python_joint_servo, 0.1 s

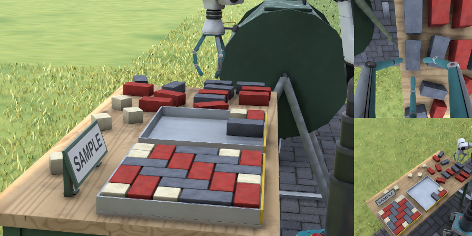R joints 113 101 -120 129 81 -85 -9, 350 -504 68, 0 0 -100, 78 62 0, 66, tips 0 -39 199, 34 20 200, -34 20 200. Torso joints 342. Base. Camera 905 1600 518, -19 -94 -28, -98 19 2
arm.servo_j([1.975, 1.770, -2.092, 2.254, 1.407, -1.488, -0.165])
arm.gripper.move(0.066)
arm.move_thumb(0.000, -0.039, 0.199)
arm.move_index(0.034, 0.020, 0.200)
arm.move_middle(-0.034, 0.020, 0.200)
torso.move(0.342)
base.move(0.000, 0.000, 0.000)

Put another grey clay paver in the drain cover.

arm.servo_j([1.968, 1.768, -2.100, 2.250, 1.399, -1.475, -0.165])
arm.gripper.move(0.067)
arm.move_thumb(0.000, -0.040, 0.199)
arm.move_index(0.035, 0.020, 0.199)
arm.move_middle(-0.035, 0.020, 0.200)
